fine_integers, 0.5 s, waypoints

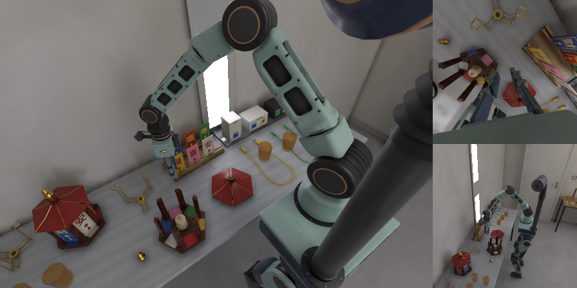R 451 267 199, 0 0 -100, 89 -45 0, 30. Base. Camera -113 389 873, 61 -34 -71, -54 -84 -7
45069,26652,19907,26710,16500,-69,3009,0,0,0

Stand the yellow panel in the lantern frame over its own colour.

56532,21396,17657,21358,23029,10,3011,-18,1,1
